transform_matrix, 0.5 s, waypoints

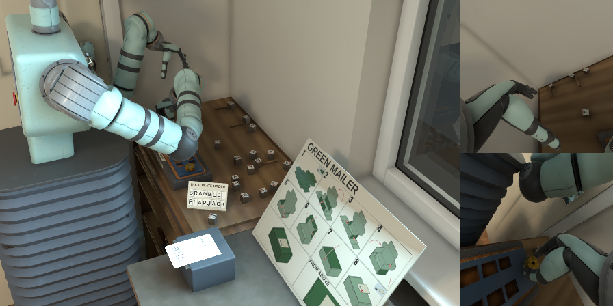R 343 123 79, 0 2 -100, -50 86 2, 12, tips 13 23 104, 13 57 105, 5 37 53. L 410 209 225, 7 -8 -99, -91 -42 -3, 81, tips 12 10 103, 20 -89 104, 5 -89 105. Base. Camera -42 -1314 933, 33 77 -55, 92 -39 0
right matrix: -0.865 -0.502 0.003 0.343 -0.502 0.865 0.020 0.123 -0.012 0.016 -1.000 0.079; gripper: 0.012; thumb: 0.013 0.023 0.104; index: 0.013 0.057 0.105; middle: 0.005 0.037 0.053
left matrix: 0.413 -0.908 0.072 0.410 -0.905 -0.418 -0.082 0.209 0.104 -0.032 -0.994 0.225; gripper: 0.081; thumb: 0.012 0.010 0.103; index: 0.020 -0.089 0.104; middle: 0.005 -0.089 0.105
base: 0.000 0.000 0.000

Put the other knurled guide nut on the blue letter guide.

right matrix: -0.865 -0.502 0.001 0.343 -0.502 0.864 0.041 0.123 -0.021 0.035 -0.999 0.068; gripper: 0.000; thumb: 0.015 0.036 0.101; index: 0.014 0.046 0.102; middle: 0.005 0.038 0.053
left matrix: 0.413 -0.908 0.072 0.410 -0.905 -0.418 -0.081 0.210 0.103 -0.032 -0.994 0.225; thumb: 0.012 0.010 0.104; middle: 0.005 -0.090 0.105
base: 0.000 0.001 0.001
